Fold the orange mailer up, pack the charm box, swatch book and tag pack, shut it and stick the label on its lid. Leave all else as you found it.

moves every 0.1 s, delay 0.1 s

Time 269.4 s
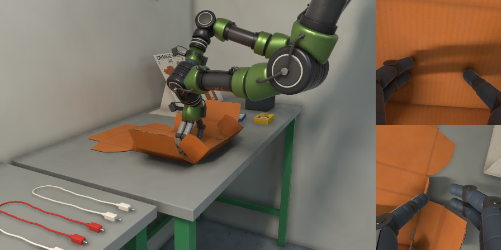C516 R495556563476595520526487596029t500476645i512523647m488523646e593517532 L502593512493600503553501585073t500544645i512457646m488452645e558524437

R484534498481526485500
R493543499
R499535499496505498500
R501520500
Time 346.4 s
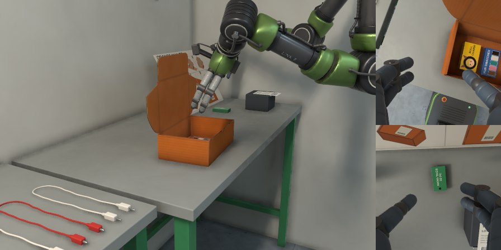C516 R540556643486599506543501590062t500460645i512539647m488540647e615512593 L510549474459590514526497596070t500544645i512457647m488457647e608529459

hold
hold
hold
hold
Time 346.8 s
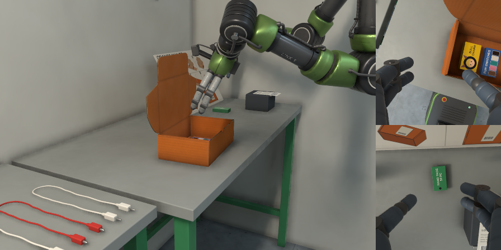C516 R540556641486599507543500590062t500460645i512539647m488540647e615512593 L509550473459590514526497596070t500544645i512457647m488457647e608529459

hold
hold
hold
hold
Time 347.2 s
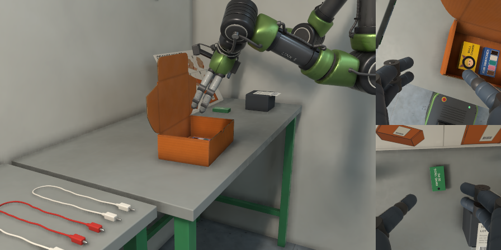C516 R540556643486599506543500590062t500460645i512539647m488540647e615512593 L510549474459590514526497596070t500544645i512457647m488457647e608529459

R500517499t500497500i500503500m500503500
R500535500501501500500
R500546500i500503500
R500545500m500501500
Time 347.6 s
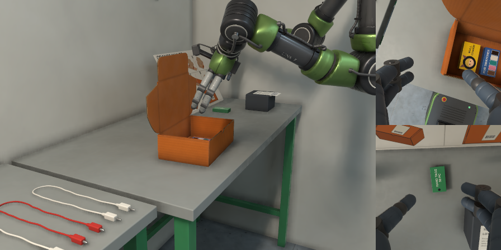C516 R540561642486599507543500590065t500458645i512541647m488541647e616512593 L510549474459590514526497596070t500544645i512457647m488457647e608529459

R500543499
R501540499
R501528499
hold
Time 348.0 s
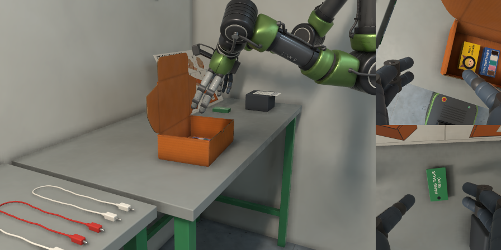C516 R540576642486599507544500590067t500457645i512542647m488542647e615512593 L510549474459590514526497596070t500544645i512457647m488457647e608529459

hold
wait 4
R501498499
hold
hold
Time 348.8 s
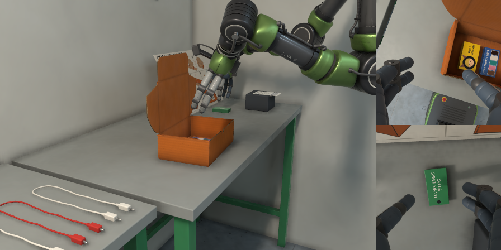C516 R540580642486599507544499590067t500457645i512542647m488542647e615512593 L510549474459590514526497596070t500544645i512457647m488457647e608529459

hold
R500511499
R499522499499499501500
R499528499
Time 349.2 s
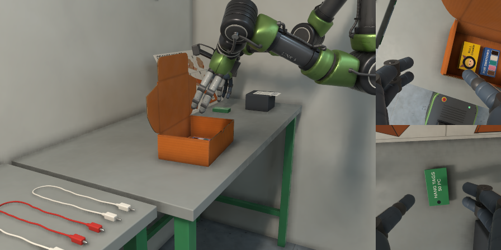C516 R540581642486599507544500590067t500457645i512542647m488542647e615512593 L510549474459590514526497596070t500544645i512457647m488457647e608529459

R499527499
R500524499
R501521499
R501513499
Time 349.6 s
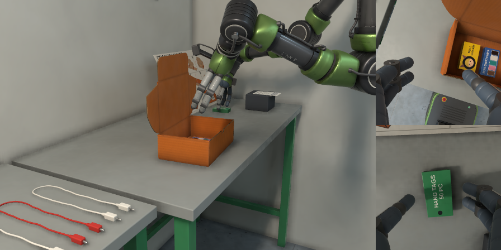C516 R539591642485599506543501590067t500457645i512542647m488542647e613510595 L510549474459590514526497596070t500544645i512457647m488457647e608529459

R501507499
hold
hold
hold
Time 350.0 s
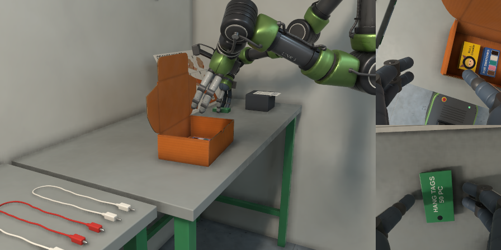C516 R539593642485599507543500590067t500457645i512542647m488542647e612509596 L510549474459590514526497596070t500544645i512457647m488457647e608529459

Rt500504500i500496500m500496500
Rt500512500i500488500m500488500
R501500499500500500500t500512500i500488500
Rt500512500i500488500m500488500
R501500499t500512500i500488500m500488500
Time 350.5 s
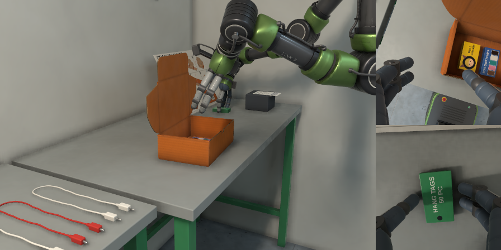C516 R539593642486599507543500590051t500466645i512534647m488535647e612509596 L510549474459590514526497596070t500544645i512457647m488457647e608529459

Rt500510500i500489500m500488500
Rt500501500i500499500m500501500
Rt500503498i500497498m500500499
Rt500507498i500495498m500498499
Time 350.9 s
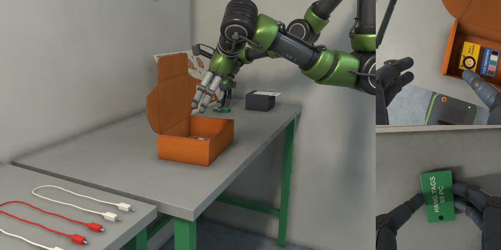C516 R539593642486599507543500590038t500473646i512527648m488528647e612509596 L510549474459590514526497596070t500544645i512457647m488457647e608529459

Rt500508497i500493498m500495499
R501497499
R501483499t500508498i500491498m500494499
R501466499
